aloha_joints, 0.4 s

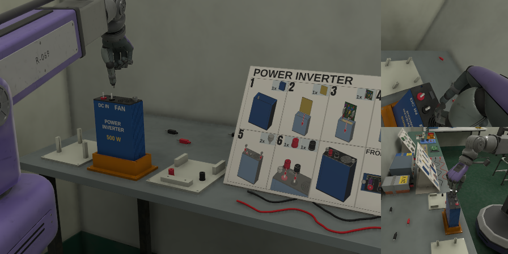R joints 4 98 123 10 -62 -17, 752 -4 252, 0 -1 -100, 98 20 0, 0, tips 16 38 121, 16 62 122, 7 33 75, -8 29 69, -17 31 61. Torso joints 628. Base. Camera -546 -453 535, 94 18 -29, 18 -98 -2
[0.067, 1.711, 0.123, 0.176, -1.090, -0.300, 0.00, 0.016, 0.038, 0.121, 0.016, 0.062, 0.122, 0.007, 0.033, 0.075, -0.008, 0.029, 0.069, -0.017, 0.031, 0.061, 0.628, 0.000, 0.000, 0.000]

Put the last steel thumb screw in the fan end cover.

[-0.056, 1.696, 0.141, -0.087, -1.049, 0.134, 0.00, 0.016, 0.043, 0.120, 0.017, 0.058, 0.121, 0.007, 0.033, 0.075, -0.008, 0.029, 0.067, -0.016, 0.031, 0.062, 0.628, 0.000, 0.000, 0.000]
